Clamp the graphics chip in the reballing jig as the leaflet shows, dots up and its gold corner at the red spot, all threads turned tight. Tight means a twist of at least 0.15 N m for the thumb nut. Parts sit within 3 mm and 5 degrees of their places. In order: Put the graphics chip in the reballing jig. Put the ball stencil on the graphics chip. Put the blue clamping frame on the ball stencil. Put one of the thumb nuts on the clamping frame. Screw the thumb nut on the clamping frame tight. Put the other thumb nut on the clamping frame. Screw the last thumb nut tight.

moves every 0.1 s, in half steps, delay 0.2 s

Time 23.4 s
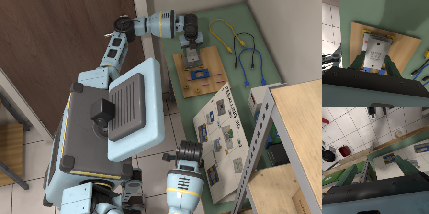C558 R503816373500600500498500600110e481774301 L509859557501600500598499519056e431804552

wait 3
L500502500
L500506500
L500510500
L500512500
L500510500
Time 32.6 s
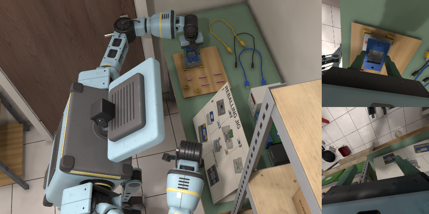C558 R503816373500600500498500600110e481773301 L509859557501600501598499520055e431805552

L500510500
L500510500
L500510500
L500508500
L500508500
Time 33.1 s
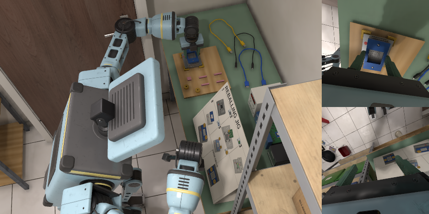C558 R503816373500600500498500600110e481773301 L509862557500600501598500520055e432805551

L500508500
L500508500
L500508500
hold
hold
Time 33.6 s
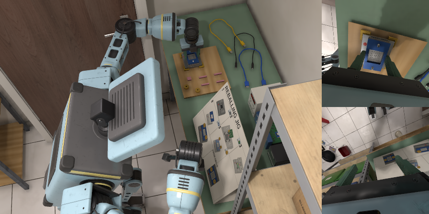C558 R503816373500600500498500600110e481773301 L509864557500600501598500519055e432806551

L500500500
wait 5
L500500500500500500510
L498500500500500500508
hold
L500500500
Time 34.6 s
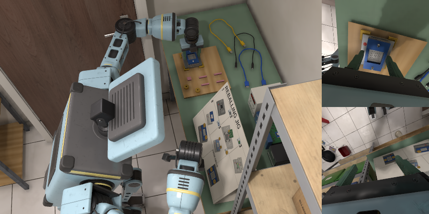C558 R503816373500600500498500600110e481773301 L509864557500600501598500519065e432806551

hold
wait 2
L500482500502498500500
L500466494502492500472
L504468468500462500500
L506480442500430500500
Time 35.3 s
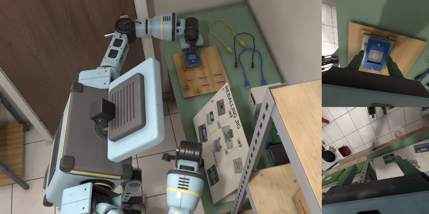C558 R503816373500600500498500600110e481774301 L509863557500600501598500520063e432806551

L509494426500414500500
L509504424500410500500
L509510424500408500500
L509512424500406500500e520496495
L509512424500408498500e522494493
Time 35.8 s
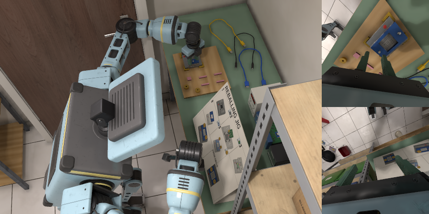C558 R503816373500600500498500600110e481773301 L511859540500600501563499577035e435805551

L509508426500408498500e527498492
L507510424498408500500e531500490
L509510424498408500500e533498488
L508510430500412500500
L506510436500420500500
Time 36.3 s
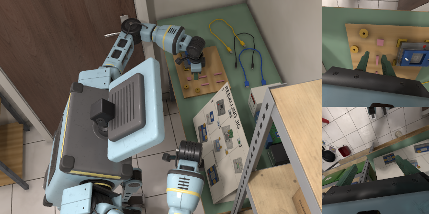C558 R503816373500600500498500600110e481773301 L513862522500600501492499600035e441805549

L505512452500440500500
L504514472498464500500
L501514488498484500500
hold
hold
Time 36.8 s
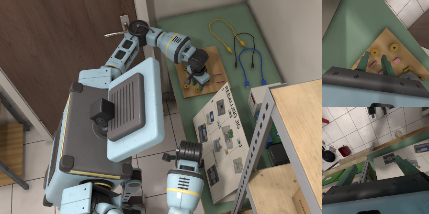C558 R503816373500600500498500600110e481773301 L515865507499600500434500575035e448806546

hold
L500500500
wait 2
Re502508502 L498510500500496500500e500514502
L498520498
L498524498
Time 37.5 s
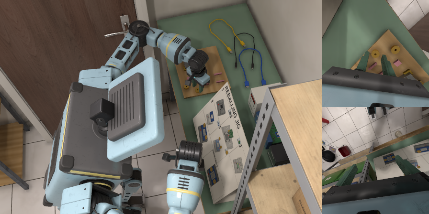C558 R503816373500600500498500600110e481773301 L515866507500600499434500575035e448806546

L502516500500498498500
L500514500
hold
hold
hold
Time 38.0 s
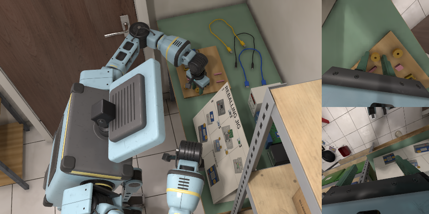C558 R503816373500600500498500600110e481774301 L515871507500600499432500573035e448809546

L500500500500500500485
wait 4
L500500500500500500495
hold
hold
L500484502500498500500
L499468510500492500500
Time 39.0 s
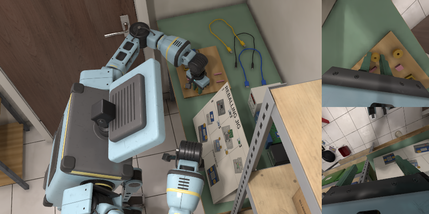C558 R503816373500600500498500600110e481774301 L515871507500600499432500573024e448809546

L496466540500464500500
L492470572500432500500
L488476589500414500500
L488480595500410500500
L490482596500408500500
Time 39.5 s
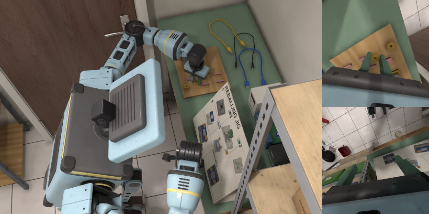C558 R503816373500600500498500600110e481774301 L513863520500600499408501538024e441807549

L490480596500408500500
L490480596502410500500
L488482595502410500500
L488482593500408500500
L490482592500410500500
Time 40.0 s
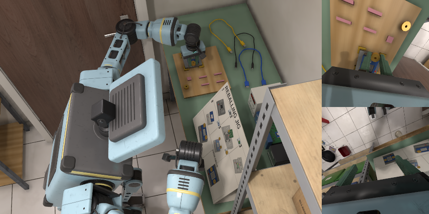C558 R503816373500600500498500600110e481774301 L510858543501600499407500463024e433807551

L491488584500420500500
L492496568502436500500e500494502
L495508542502460500500e500496502
L501518516500484500500e500500500
L500516502500496500500e500504500
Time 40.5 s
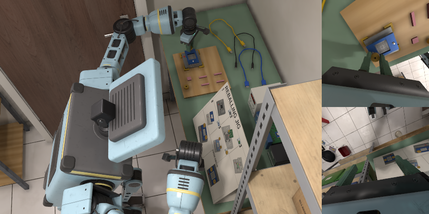C558 R503816373500600500498500600110e481774301 L508855564502600499454500411024e431807552

Le498498502
hold
hold
hold
hold
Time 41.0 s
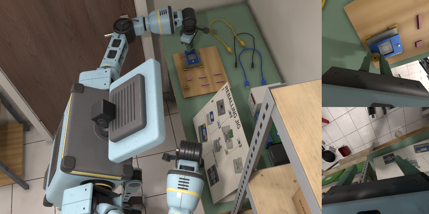C558 R503816373500600500498500600110e481774301 L508858565502600499458500409024e431806552

hold
L500502500
L500508500
L500510500
L500510500
L500510500
L500510500
L500506500
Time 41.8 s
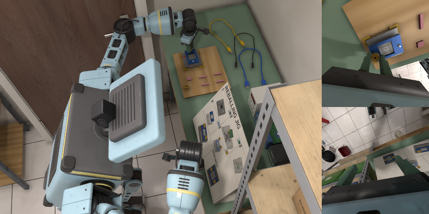C558 R503816373500600500498500600110e481774301 L508860565502600499457500410024e431807552

L500500500
hold
hold
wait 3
L500500500500550500500
L500500500502598500500
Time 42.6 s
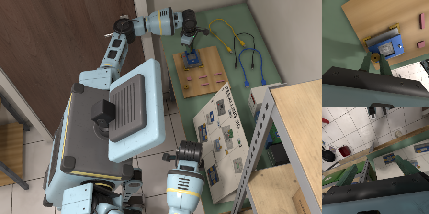C558 R503816373500600500498500600110e481774301 L508860565502600499457500410024e431807552

L500500502502618500500
L500500502502620498500
L500500502502620498500
L502500502502620498500
L502500502502620498500
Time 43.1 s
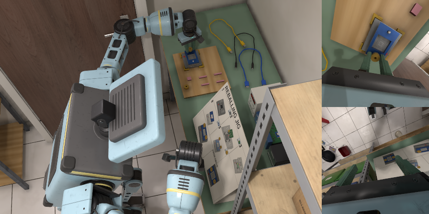C558 R503816373500600500498500600110e481774301 L507860565501600499405501467024e431807552

L502500502500620498500
L502500502500620498500e498496502
L504500502502620496500
L504500502502618496500
L504500500500616498500
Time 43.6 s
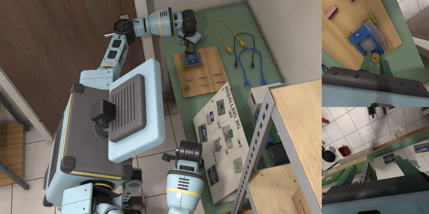C558 R503816373500600500498500600110e481774301 L507860565501600499428502570024e431807552

L504500500500616498500
L504500500502616498500
L504500498502614498500e500496502
L502500498500614498500
L502500498500616498500
